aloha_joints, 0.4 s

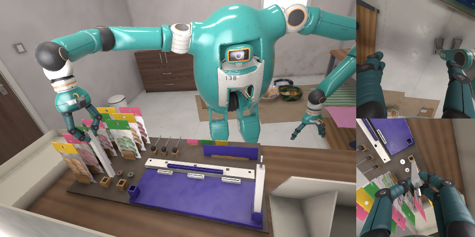R joints 79 96 -69 78 104 -84 41, 465 -551 1018, 10 3 -99, 77 -63 6, 0, tips 0 -11 144, 12 13 147, -12 -1 143. L joints 26 75 -92 116 -161 42 -7, 117 364 589, 0 0 -100, -1 -100 0, 126, tips 0 75 145, 12 -74 147, -12 -74 147. Torso joints 473. Base. Camera 909 -218 1298, -85 -10 -52, -1 98 -18
[0.448, 1.312, -1.598, 2.024, -2.814, 0.731, -0.116, 1.00, 0.000, 0.075, 0.145, 0.012, -0.074, 0.147, -0.012, -0.074, 0.147, 1.382, 1.669, -1.197, 1.358, 1.816, -1.458, 0.711, 0.00, 0.000, -0.011, 0.144, 0.012, 0.013, 0.147, -0.012, -0.001, 0.143, 0.473, 0.000, 0.000, 0.000]

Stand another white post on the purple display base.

[0.448, 1.312, -1.598, 2.024, -2.814, 0.731, -0.116, 1.00, 0.000, 0.075, 0.145, 0.012, -0.074, 0.147, -0.012, -0.074, 0.147, 1.349, 1.694, -1.165, 1.552, 1.813, -1.302, 0.899, 0.00, 0.000, 0.006, 0.135, 0.012, -0.010, 0.136, -0.012, -0.007, 0.140, 0.473, 0.000, 0.000, 0.000]
